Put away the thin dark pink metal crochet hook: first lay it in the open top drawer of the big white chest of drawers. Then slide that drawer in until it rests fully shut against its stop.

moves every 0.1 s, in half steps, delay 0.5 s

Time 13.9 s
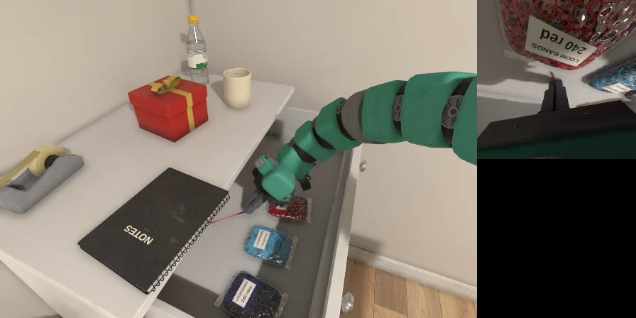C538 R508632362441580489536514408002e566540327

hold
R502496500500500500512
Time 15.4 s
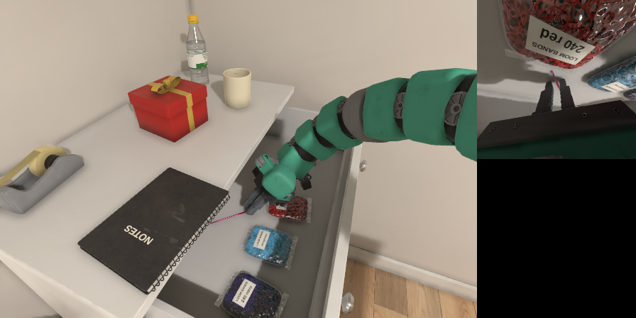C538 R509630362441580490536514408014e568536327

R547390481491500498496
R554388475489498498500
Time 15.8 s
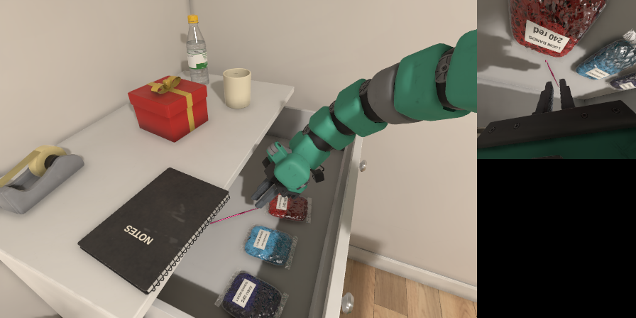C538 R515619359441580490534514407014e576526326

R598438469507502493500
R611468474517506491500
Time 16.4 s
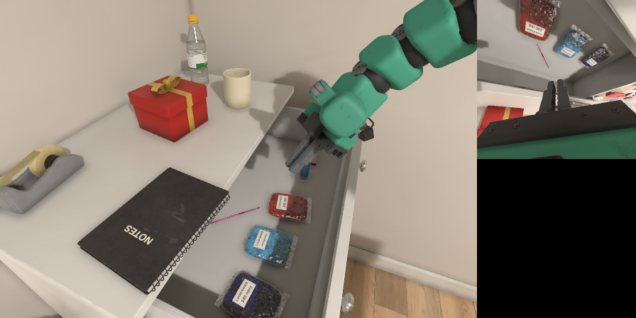C538 R536584351444582489534510406006e607493319

R572554482515504493500e538514486
R542574488507502495500
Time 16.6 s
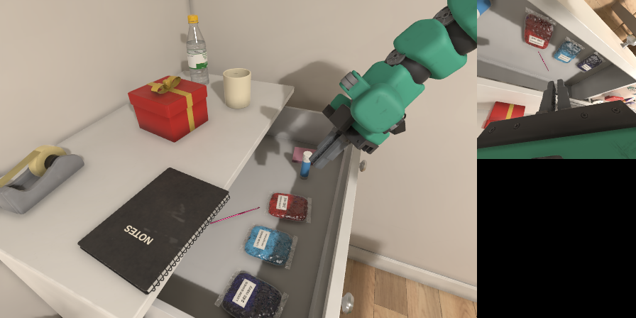C538 R548583348447585498531517407000e620488313

R519576494
R496564501
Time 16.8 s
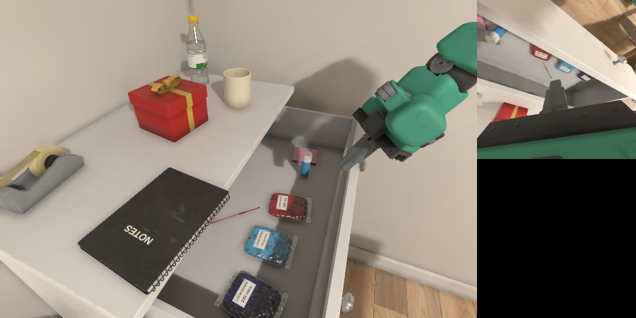C538 R561583346450586510529528408000e631487307

R481544508500500500500
R476526511
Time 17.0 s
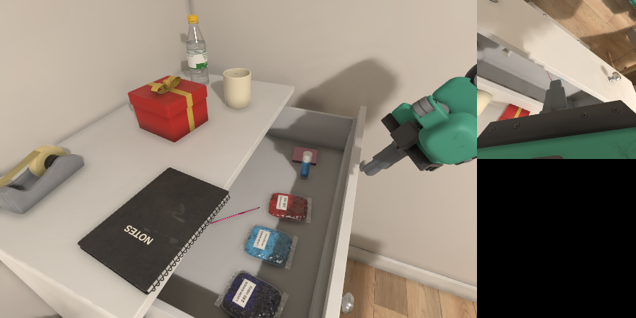C538 R570587344453586518528535411000e636488305

R474510511
R473500509
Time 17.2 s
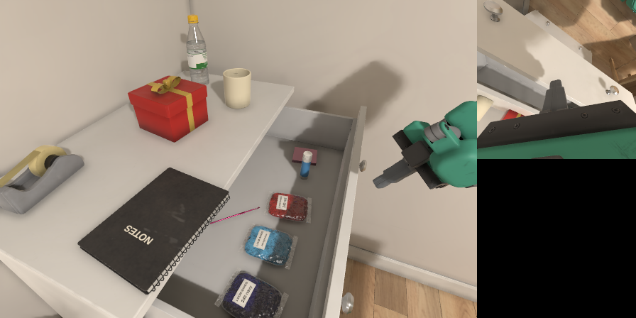C538 R574596343454586521528536411000e636494308

R475498509
R470498514
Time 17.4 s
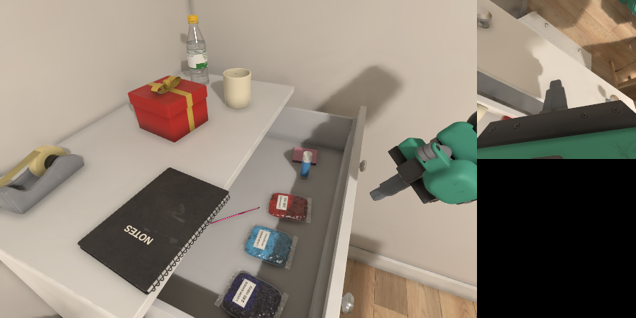C538 R573603344454586520528536411000e633498312

R457498521
R442498526
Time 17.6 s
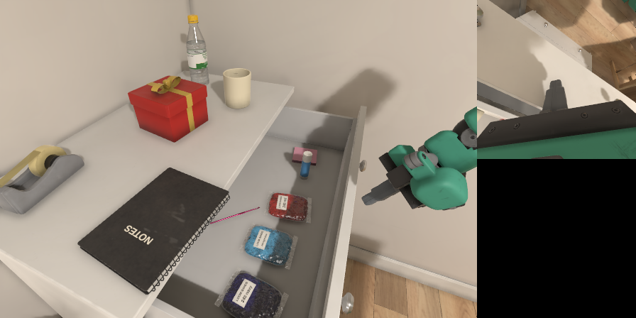C538 R570605345454586520528536411000e630499313

R434496529
R430496530
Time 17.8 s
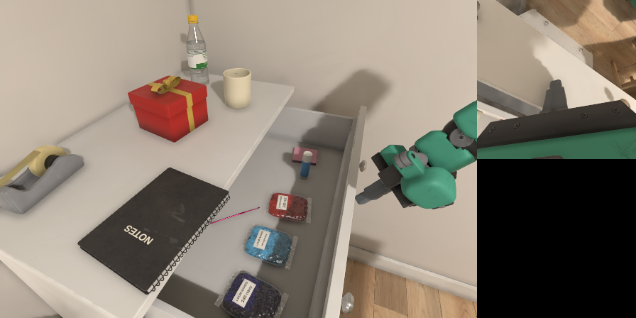C538 R567605346454586520528536411000e627499314

R429496532
R429496532
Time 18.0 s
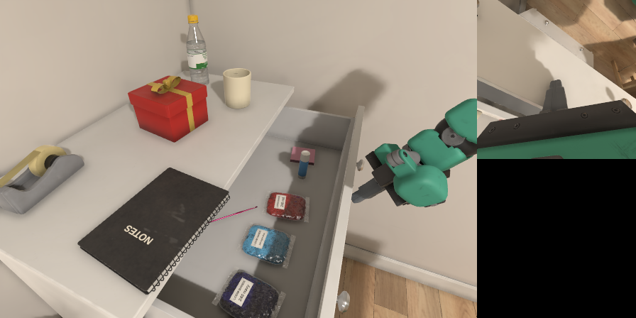C538 R564605348454587520528536411000e623500315

R428494530
R428494530
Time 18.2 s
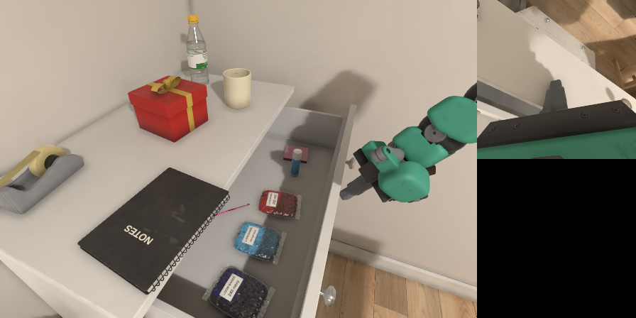C538 R557606350455587520529535411000e617501317

R430494530
R438496526503500504500
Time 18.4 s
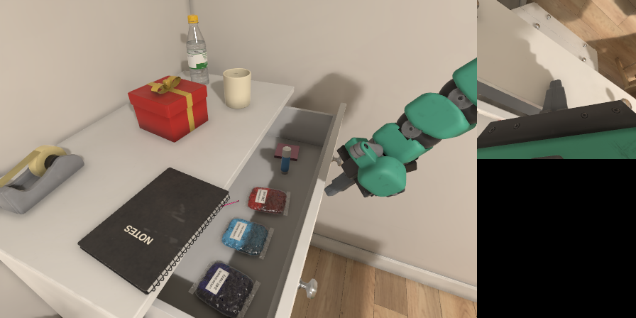C538 R550606354455587520529535411000e610502318

R447496521
R458494516e456508503
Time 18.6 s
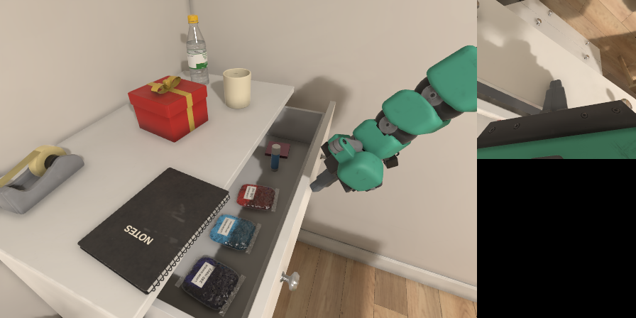C538 R544606357455587519529535411000e607503319

R462494516e458502504
R464494515
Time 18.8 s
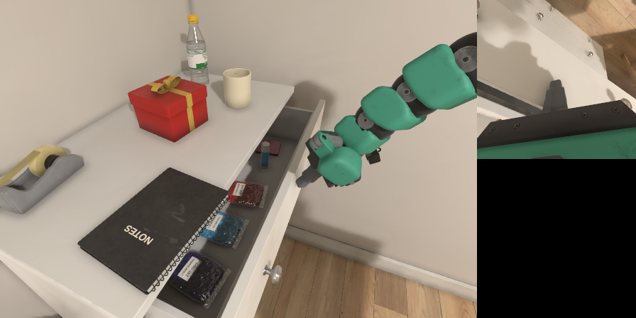C538 R537606360455587520529535411000e599505319

R466494515
R466494515
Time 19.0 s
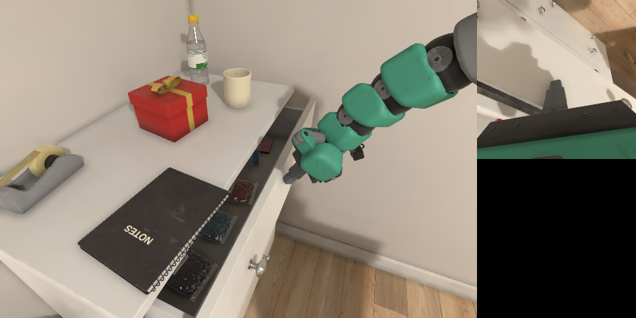C538 R529606364455587520529535411000e590509319

R464494515
R470494512
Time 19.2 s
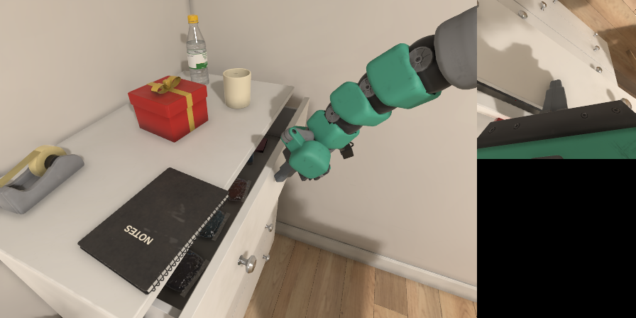C538 R525606365455587520529535411000e585509319

R476496511
R485496507
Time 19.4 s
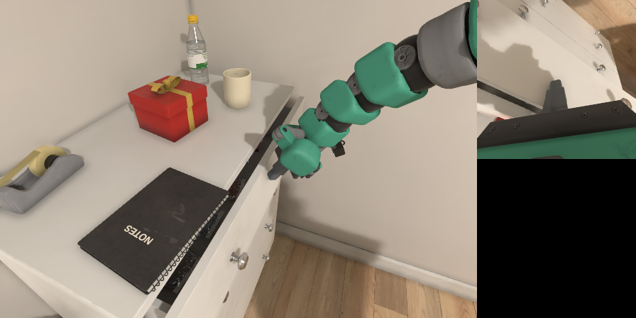C538 R521606367455587520529535411000e581510319

hold
hold
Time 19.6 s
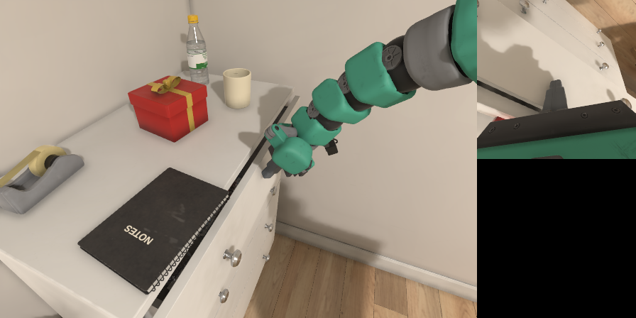C538 R518606368455587520529535411000e577511318

R500496498
hold
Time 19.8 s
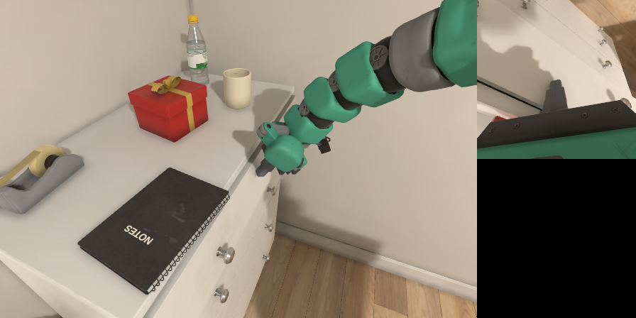C538 R515606370455587520529535411000e573512318

R498496500
R494496503
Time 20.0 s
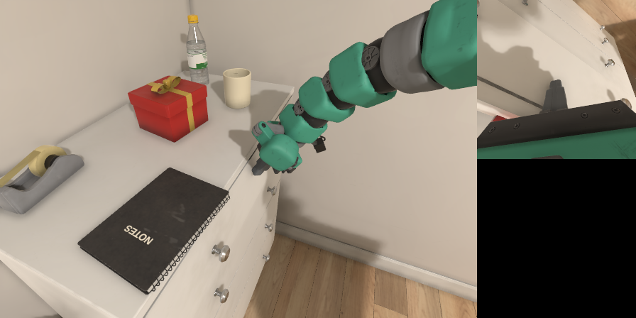C538 R513606370455587520528536411000e573512318

R491498504
R489498504
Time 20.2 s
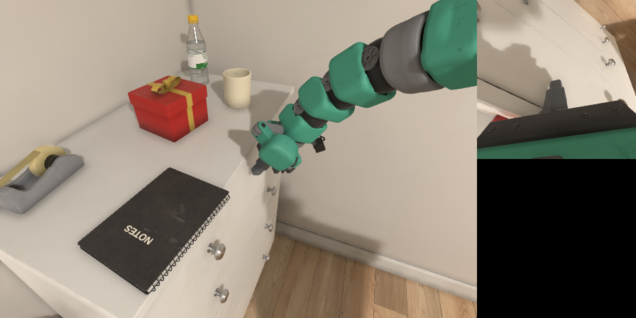C538 R513606370454587521528536411000e573512318

R491496504
R491496506
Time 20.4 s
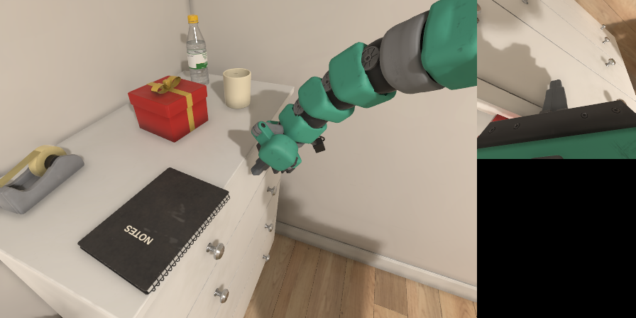C538 R513605370454586521528536411000e573512318

R491496506
R500498500500500500500
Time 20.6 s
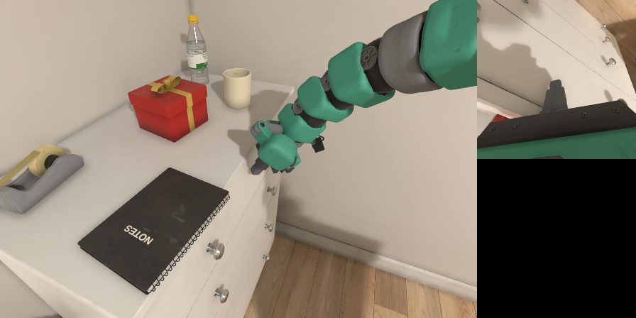C538 R512605371454586520528536411000e571513318

hold
R500498502502500502500
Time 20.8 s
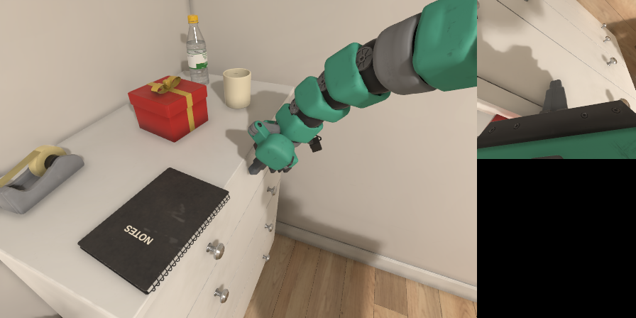C538 R511606371454587520528536411000e570513318

hold
hold
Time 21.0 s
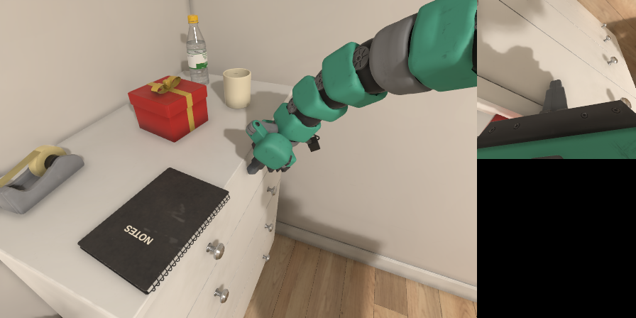C538 R511606371455587520529535411000e569514318

hold
R514492497500502502510
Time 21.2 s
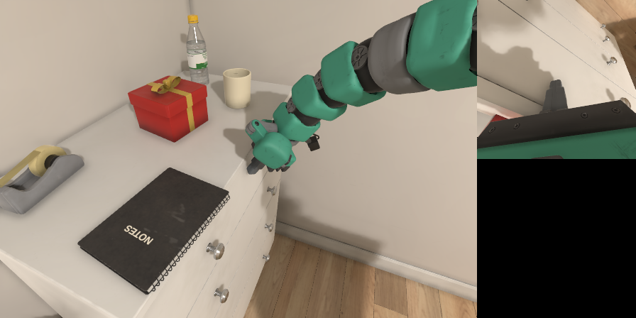C538 R511606371455587520529535411000e569513318

R531486490500502502529
R555468477500500500500
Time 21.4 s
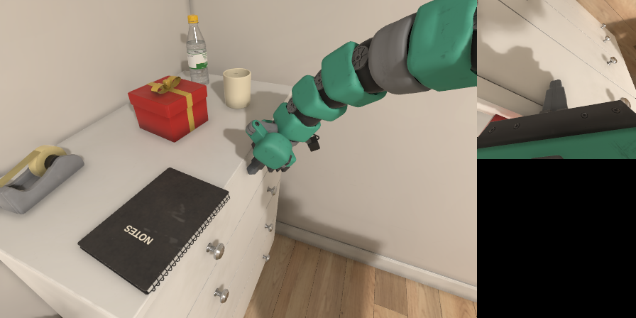C538 R511606371454587520529536411000e569513318

R569450468500498500538
R572432470
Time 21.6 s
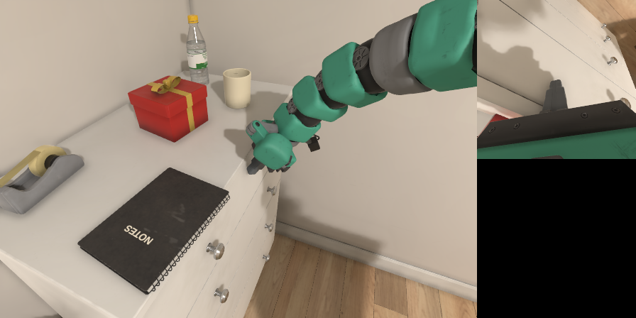C538 R511606371454587520529536411000e570513318

R564426471498500500521
R545440481
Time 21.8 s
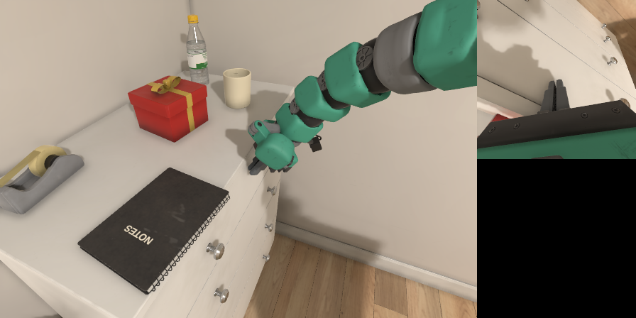C538 R514604370454586521528536411029e574511318

R528464486
R511480496
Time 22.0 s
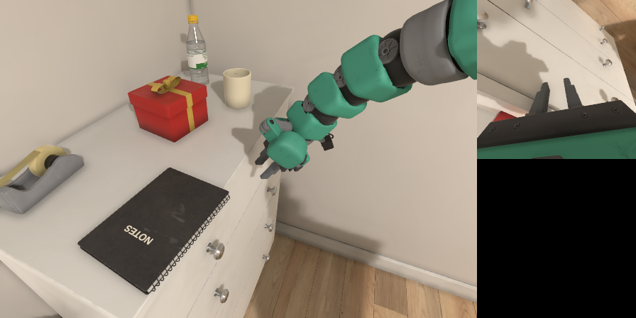C538 R521599367454586522528537411059e584505318

hold
hold
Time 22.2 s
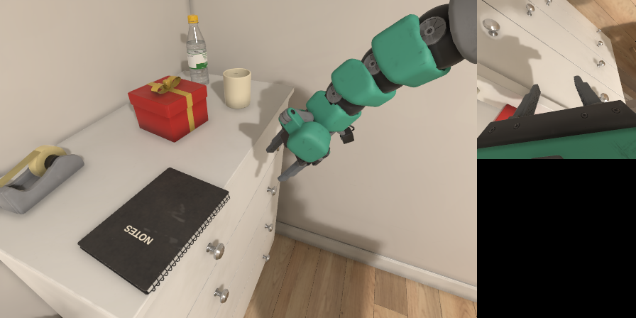C538 R527591364454586522527538412080e593497317

hold
hold
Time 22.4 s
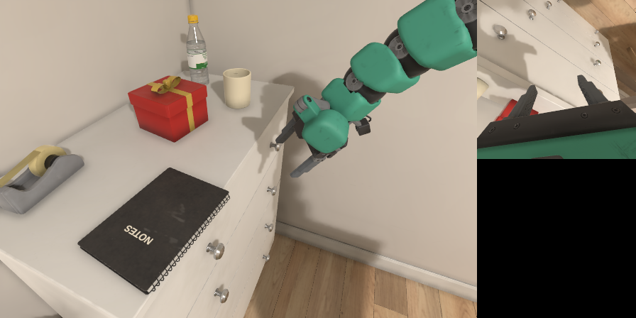C538 R531587362454586522528537411080e597493315

hold
hold
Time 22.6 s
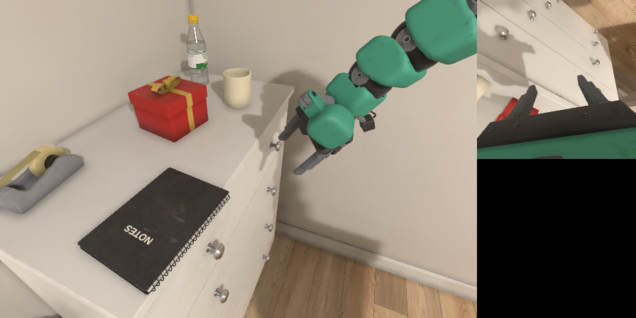C538 R531587362454586521528537411080e597493315

hold
hold
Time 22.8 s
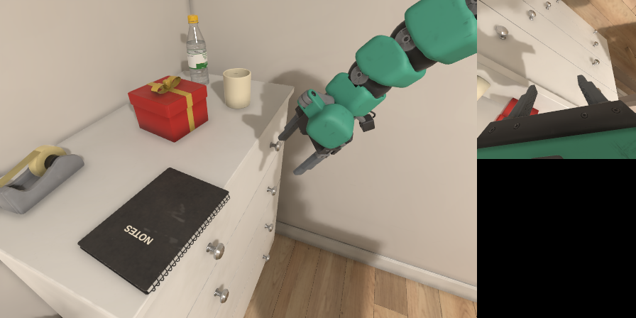C538 R531587362454586521528537411080e597493315

hold
hold
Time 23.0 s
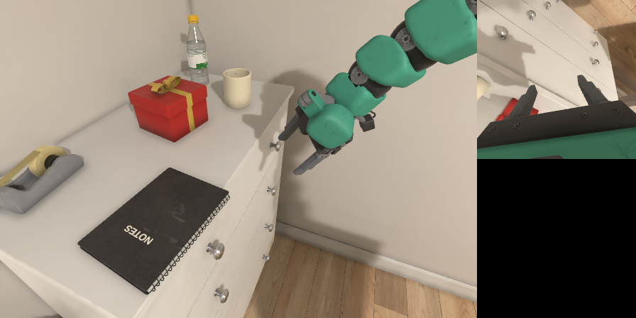C538 R531587362454586521528537411080e597493315

hold
hold
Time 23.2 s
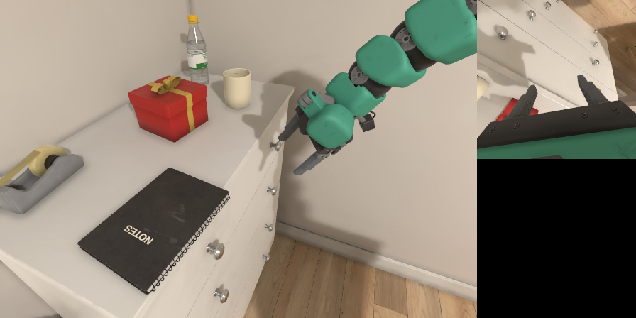C538 R531587362454586521528537411080e597493315

hold
hold
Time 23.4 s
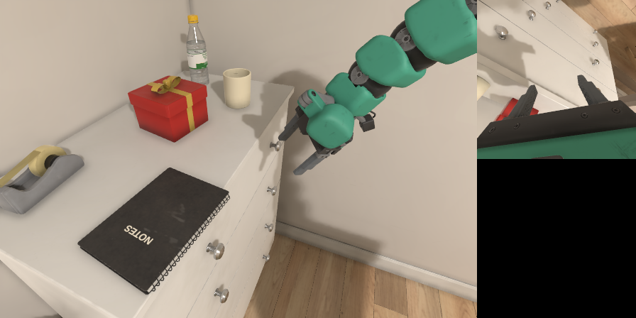C538 R531587362454586521528537411080e597493315

done
